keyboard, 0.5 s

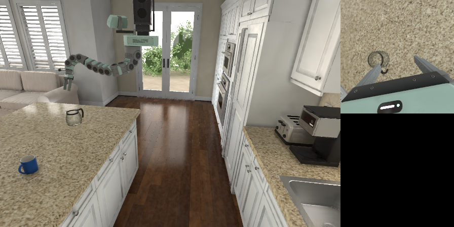R -1013 538 1797, -15 94 -31, -72 11 69, 110. Base. Camera 1784, 1 40 92, 100 -3 0

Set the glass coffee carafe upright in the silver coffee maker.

> d39 f30 s10 q5 j3 x24
